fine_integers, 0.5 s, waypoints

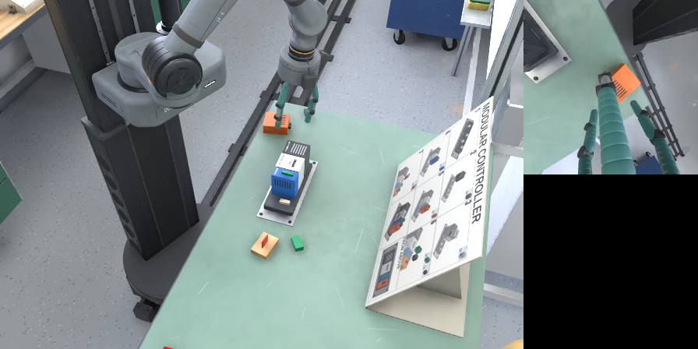R 287 264 46, -10 -8 -99, -80 -59 13, 86. Camera 981 -504 934, -49 47 -74, 71 71 -3
28718,26443,4613,26990,-13664,-824,8614

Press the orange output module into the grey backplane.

28680,26326,2238,27054,-13710,-755,4611
